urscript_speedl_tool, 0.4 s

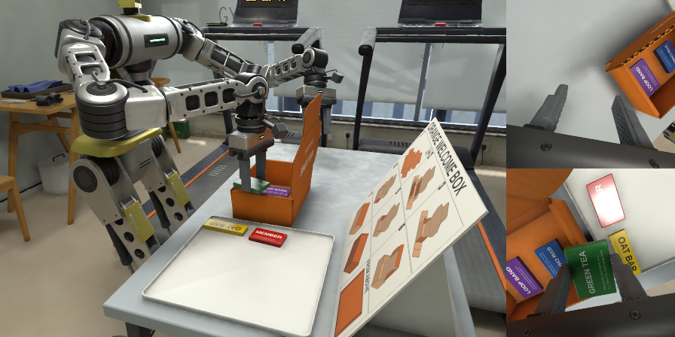R -1 346 777, 3 100 -2, -55 0 -83, 49. L 186 306 1060, 2 91 -42, -93 -15 -35, 56. Base. Camera 1219, 0 38 93, 100 1 0

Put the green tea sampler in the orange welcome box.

speedl(in_tool([-0.045, -0.223, -0.008, 0.02, 0.04, -0.35]), a=5) # right
rq_move(153) # right
speedl(in_tool([0.000, 0.000, 0.000, 0.00, 0.00, 0.00]), a=5) # left
rq_move(124) # left
set_base([0.000, 0.000, 0.000])
